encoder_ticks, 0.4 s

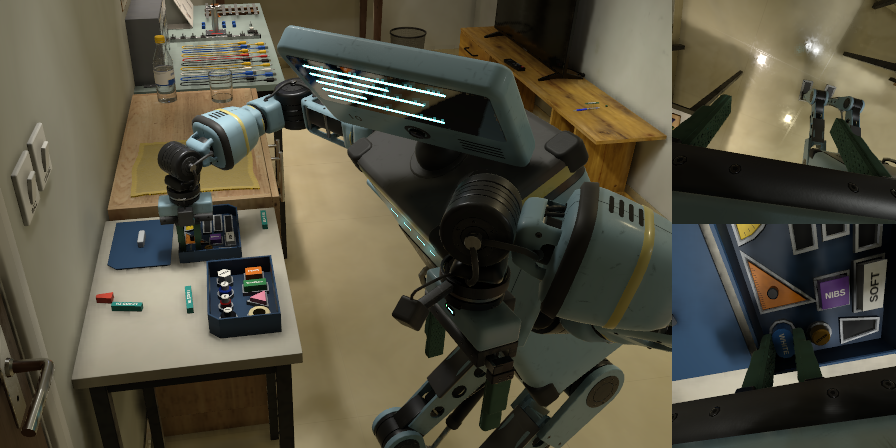R joints 119 78 -97 102 -93 81 -54, 461 -477 807, 0 0 -100, -98 20 0, 21. L joints 47 117 19 127 133 -99 42, 297 361 1095, 0 0 -100, 0 -100 0, 110. Torso joints 342. Base. Camera 636 839 1641, -32 -80 -52, -93 37 0
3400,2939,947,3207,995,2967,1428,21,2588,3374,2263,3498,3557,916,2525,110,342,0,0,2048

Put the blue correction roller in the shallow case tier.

3396,2940,946,3207,994,2962,1426,31,2588,3374,2263,3498,3558,917,2525,110,342,0,0,2048
